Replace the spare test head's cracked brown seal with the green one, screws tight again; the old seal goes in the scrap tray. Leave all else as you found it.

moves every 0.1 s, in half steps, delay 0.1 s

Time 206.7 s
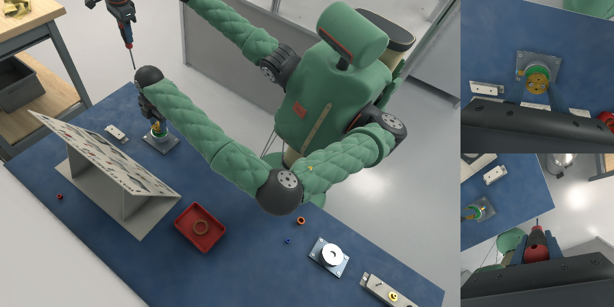C556 R418660473500600500435500576032e464660575 L449705410500600500577500436043e542654325

L502506501
L504506500
L504506500
L503504499
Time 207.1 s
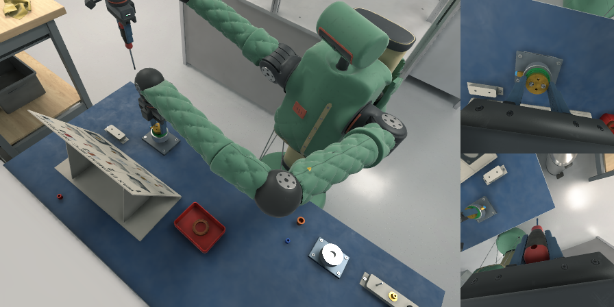C556 R418660473500600500435500576032e464660575 L449708411500600500577500436044e542655324

L503502499
hold
L503500499
hold
hold
L503496499
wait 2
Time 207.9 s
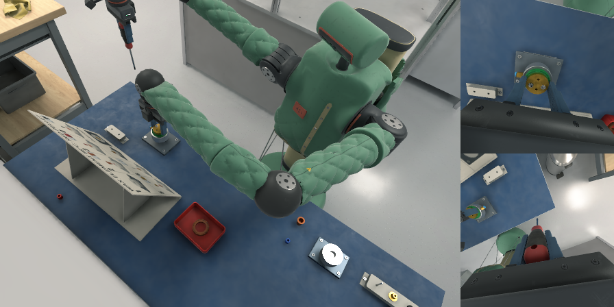C556 R418660473500600500435500576032e464660575 L449709411500600500577500436043e542656324

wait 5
L504496500500500500515
hold
hold
hold
hold
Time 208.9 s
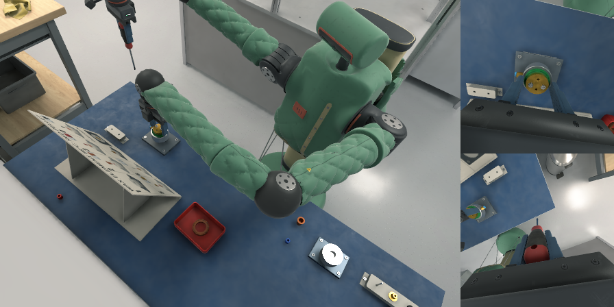C556 R418660473500600500435500576032e464660575 L449709411500600500577500436059e542656324

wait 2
L502494501
R504496497 L503488499
R509496487500498500500 L503474499
R517496473500496500500 L506460497501498503500
